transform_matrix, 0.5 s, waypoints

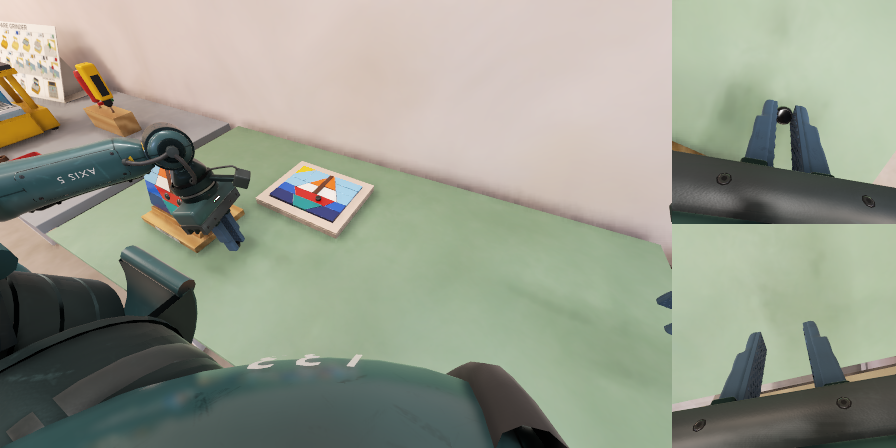R 440 -280 141, 0 0 -100, 100 -4 0, 35. L 299 381 63, 4 -24 -97, -97 -26 2, 14. Base. Head 29 46. Camera 100 39 460, 61 33 -72, 48 -88 0
right matrix: 0.045 0.999 0.000 0.440 0.999 -0.045 0.001 -0.280 0.001 0.000 -1.000 0.141; gripper: 0.035
left matrix: 0.254 -0.966 0.041 0.299 -0.937 -0.256 -0.237 0.381 0.239 0.022 -0.971 0.063; gripper: 0.014
base: 0.000 0.000 0.000
head: 0.498 0.800

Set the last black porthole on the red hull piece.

right matrix: 0.045 0.999 0.000 0.440 0.999 -0.045 0.002 -0.280 0.002 0.000 -1.000 0.141
left matrix: 0.268 -0.961 0.066 0.486 -0.932 -0.276 -0.235 0.367 0.244 0.002 -0.970 0.070; gripper: 0.008
head: 0.496 0.800
